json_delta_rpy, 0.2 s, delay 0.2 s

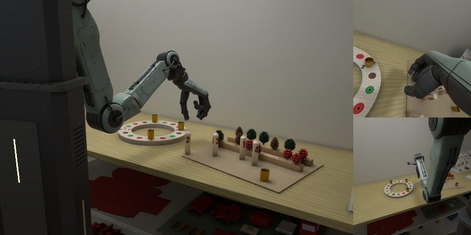R 552 -255 134, 0 0 -100, 63 -78 0, 40, tips 19 27 149, 31 86 150, 8 85 150, -13 49 80. Base. Camera -813 -559 506, 93 26 -26, 27 -96 1

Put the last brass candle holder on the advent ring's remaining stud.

{"arm": {"position": {"x": -30.6, "y": -35.2, "z": 0.1}, "rotation": {"roll": 0.2, "pitch": -0.3, "yaw": -0.7}}}
